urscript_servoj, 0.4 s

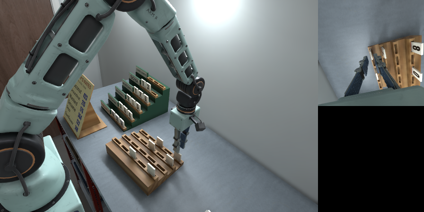R joints 8 35 5 110 -4 35 83, 490 -30 949, 0 1 -100, -99 -12 0, 22. Torso joints 449. Base. Camera 84 -370 1511, 52 62 -58, 78 -62 5
servoj([0.1415, 0.6194, 0.0877, 1.9224, -0.0724, 0.6062, 1.4451])
rq_move(214)
set_torso([0.449])
set_base([0.000, 0.000, 0.0000])

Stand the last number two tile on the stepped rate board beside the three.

servoj([0.1272, 0.7030, 0.0724, 1.9280, -0.0758, 0.5159, 1.4494])
set_base([0.000, 0.000, 0.0001])
